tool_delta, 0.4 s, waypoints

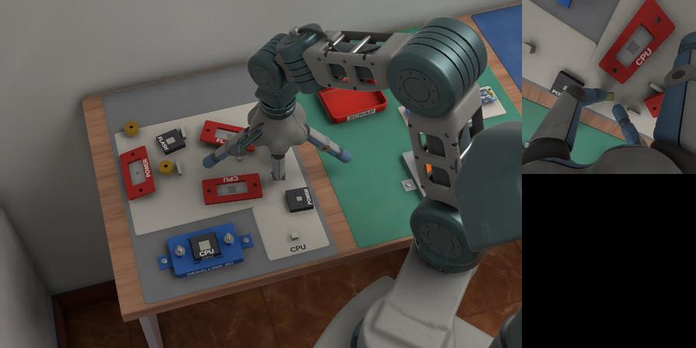R 14 1060 781, 0 100 0, -4 0 100, 20, tips 0 -18 158, 124 0 138, 0 21 158, -124 0 138. Camera 1941, -1 81 58, 100 1 0

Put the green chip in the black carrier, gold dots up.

R501500510500500500492t500503498i500500500m500493498r500500501
